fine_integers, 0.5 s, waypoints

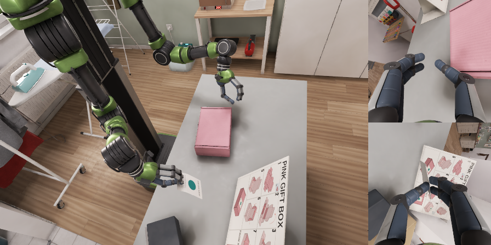R 471 -422 1086, 78 22 -58, 49 36 79, 0, tips 0 -7 144, 12 6 146, -12 5 146. L 581 33 1028, 54 -64 -55, -78 -13 -61, 20, tips 0 19 146, 12 -18 147, -12 -18 147. Base. Camera 710 -647 1769, -34 53 -78, 93 31 -19
47150,-42200,108625,12033,20165,8752,0,0,-736,14412,1152,579,14598,-1152,526,14623,58124,3286,102774,18261,-20513,14780,2019,0,1922,14575,1152,-1806,14658,-1151,-1808,14661,0,0,0

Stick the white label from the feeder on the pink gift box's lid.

49508,-29364,107416,12792,19495,7579,0,0,33,14005,1152,-78,14325,-1152,-278,14247,59554,-1854,101866,24007,-14743,9236,2011,0,1892,14590,1151,-1832,14667,-1152,-1834,14670,-1,-5,2
